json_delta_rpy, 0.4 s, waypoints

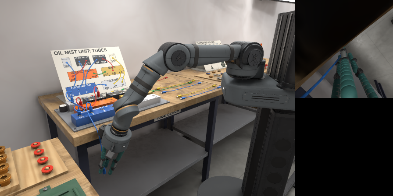R 593 387 656, 35 -3 -94, -54 -82 -17, 29. Base. Camera 253 963 1184, 26 -91 -33, -96 -28 0

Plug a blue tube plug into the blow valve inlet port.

{"arm": {"position": {"x": 0.0, "y": 0.0, "z": 0.1}, "grip": 0.16}}
